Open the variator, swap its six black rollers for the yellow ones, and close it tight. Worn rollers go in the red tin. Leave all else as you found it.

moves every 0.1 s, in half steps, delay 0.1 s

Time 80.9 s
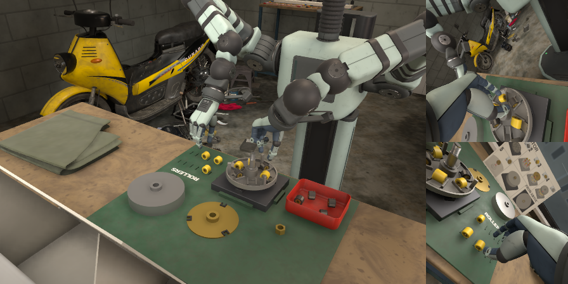C529 R494618450500600499442499418016t513519604i512559605m505537562r492534555e486531523 L530607423493600496542500409014t512480604i512442605m505464562r491466555e608537420

R504498500
hold
hold
hold
R504518502502500502500 L502516500502500500500
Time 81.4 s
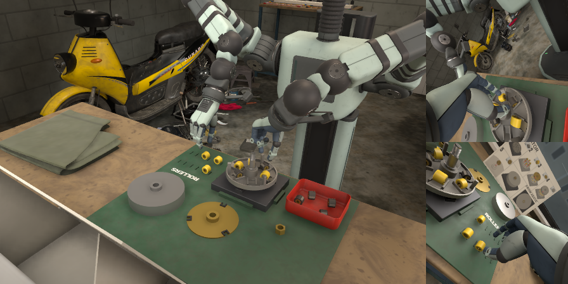C529 R494618450500600499442499418016t513519604i512559605m505537562r492534555e486531522 L530607423493600496542500409014t512480604i512442605m505464562r491466555e608537420

R504536502t500501500i500499500 L502534500t500499500i500502500
R504542502t500505500i500496500 L504540498t500495500i500506500
R502534502t500508500i501492500 L502532500t500492500
R502520502t500508500i501492500 L502516504t500496500i500506500
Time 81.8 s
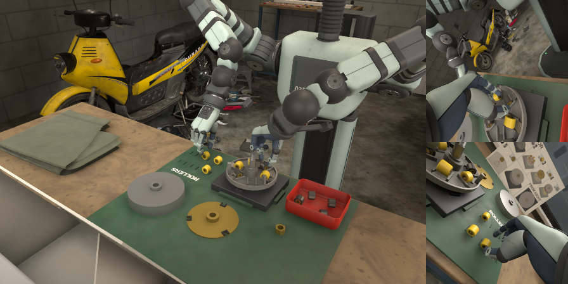C529 R495624450499600500442500418014t513520604i512559605m505537562r492534555e485533519 L530613423494600498542501409012t512479604i513443606m505464562r491466555e606539419

Rt500504499i501496499 L502504504t500496500i500505500
R502498502t500499500i499500500
Rt500502499i500497499 Lt501495499i501506498m500500499
Rt501508498i501491498m500500498r500500498 Lt501490497i502510496m500500497r500500497
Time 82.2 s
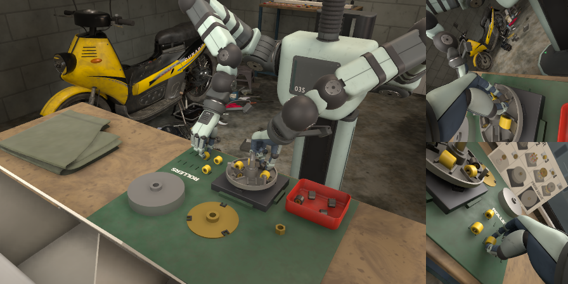C529 R495627450499600500442500418006t513526604i513553605m505537562r492534555e485535517 L530615423493600497542500409005t512474605i513449606m505464562r491466555e606540419

Rt501514496i502486496m500500497 Lt501494498i501507497
R502494502t501515495i502486495r500500497 L502496502i501506498m500500497
R502488502m500500497 L502488502m500500497r500500498
R502476502m500500497r500500498 L502474502i501505498r500500498
